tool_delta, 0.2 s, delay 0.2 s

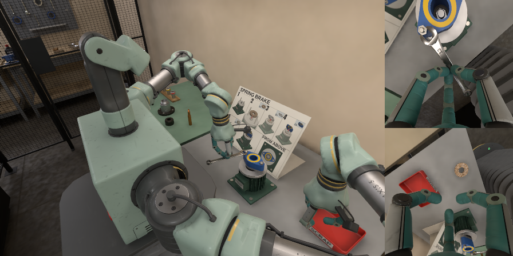R 278 564 337, 0 100 0, -88 -1 47, 30, tips 0 -23 132, 20 12 133, -20 12 133. L 75 581 643, 10 99 -6, 24 -8 -97, 1, tips 0 12 145, 4 -5 145, -6 -4 146. Base. Camera 758, -6 57 82, 99 10 0

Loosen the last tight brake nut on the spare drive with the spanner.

R500500500500500500499t500500500i500500499m500500499 L509497500500500500523t500478487i474517476m528517475 B500500500
